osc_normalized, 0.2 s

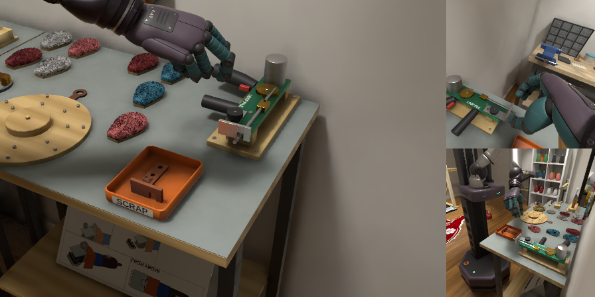R 528 -70 174, 46 -6 -88, 31 -92 23, 38, tips 15 20 124, 24 73 125, 6 73 125, -10 40 66, -22 39 59. Base. Camera 24 -483 519, 64 48 -60, 62 -79 4

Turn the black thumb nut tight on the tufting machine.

done
